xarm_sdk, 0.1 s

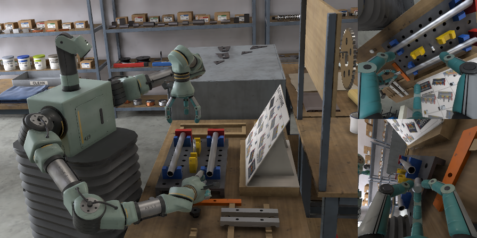R 496 85 80, -16 94 -29, -13 -31 -94, 19, tips 0 -17 146, 16 9 146, -15 9 146. L 352 252 260, 0 0 -100, -34 94 0, 103, tips 0 60 147, 52 -30 146, -51 -30 147. Base. Camera 1135 -1168 867, -46 81 -35, 88 47 -7
right.set_servo_cartesian([496.0, 84.5, 79.6, -107.0, 10.2, 6.5])
right.set_gripper_position(116)
right.move_thumb(0.0, -16.9, 146.2)
right.move_index(16.1, 9.5, 145.9)
right.move_middle(-15.1, 9.1, 146.1)
left.set_servo_cartesian([351.6, 252.2, 260.4, -179.9, -0.2, -160.1])
left.set_gripper_position(617)
left.move_thumb(0.0, 59.7, 146.6)
left.move_index(51.5, -29.6, 146.5)
left.move_middle(-51.4, -30.0, 146.7)
base.move(0.0, 0.0, 0.0)

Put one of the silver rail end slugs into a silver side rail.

right.set_servo_cartesian([507.2, 92.2, 80.1, -96.8, 4.7, 14.4])
right.set_gripper_position(26)
right.move_thumb(0.0, -3.1, 139.4)
right.move_index(-0.8, -0.4, 136.2)
right.move_middle(1.9, -1.8, 136.1)
left.set_servo_cartesian([351.6, 252.3, 260.3, -179.9, -0.2, -160.1])
left.set_gripper_position(618)
left.move_thumb(0.0, 59.4, 146.7)
left.move_index(51.1, -29.8, 146.4)
left.move_middle(-51.4, -30.6, 146.6)
base.move(-0.1, -0.1, 0.0)
